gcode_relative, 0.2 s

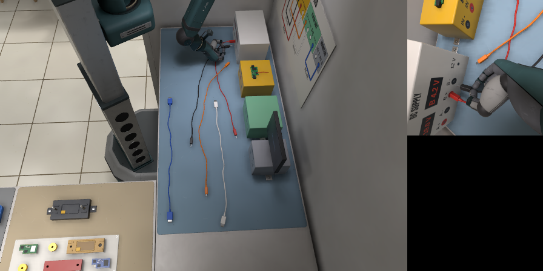R 462 -71 38, 92 26 -28, -7 -60 -80, 0, tips 18 36 106, 18 55 109, 7 45 62. Base. Camera -171 -873 1076, 26 39 -88, 85 -53 1

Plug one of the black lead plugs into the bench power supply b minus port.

G91 G1 X0.0 Y0.0 Z0.0 A0.4 B0.0 C-0.4 S0.0
